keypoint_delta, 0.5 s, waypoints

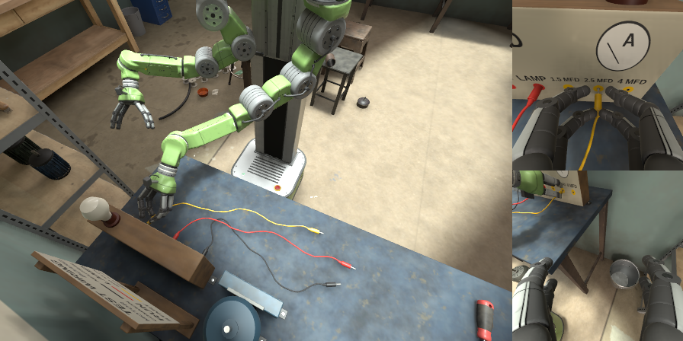R -534 694 684, -2 62 -79, -100 0 2, 126, tips 18 -74 147, 18 74 147, -18 74 147, -18 -74 147. L -374 725 298, -37 53 -76, -90 0 43, 21, tips 18 19 147, 18 -19 146, -18 -8 143, -18 10 143. Base. Camera 1594, -3 84 55, 100 3 0

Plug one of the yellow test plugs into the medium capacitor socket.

R500500500t500500500i500500500m500500500r500500500 L493496485496499502504499499t500500500i500500500m500518490r500482490 B500500500
